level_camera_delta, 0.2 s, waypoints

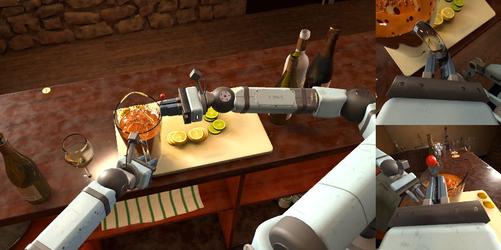R -87 746 671, -98 -2 -19, -19 -4 98, 4. L -134 860 561, 41 57 71, 86 2 -51, 16. Camera 1984, -2 77 63, 100 3 0

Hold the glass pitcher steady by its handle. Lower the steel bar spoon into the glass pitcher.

R500499500500499496496 L500501501499500499484
